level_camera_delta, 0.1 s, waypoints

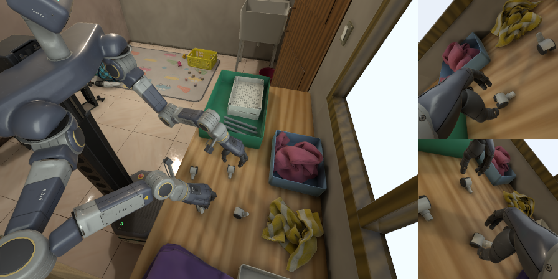R -30 712 298, 0 100 0, 97 0 23, 52, tips 15 13 124, 24 80 125, 7 80 125, -10 40 66, -21 39 60. L 108 710 472, 0 100 0, -97 0 26, 52, tips 14 -14 125, 24 -80 126, 6 -80 126, -10 -40 66, -22 -39 60. Base. Camera 788, 1 76 64, 100 -1 0

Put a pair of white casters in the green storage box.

R500524500501499500501t500499499i499500500m500500500r500500500l500500500 L500523499500499500501t500500500i500500500m500500500r500500500l500500500 B500500500
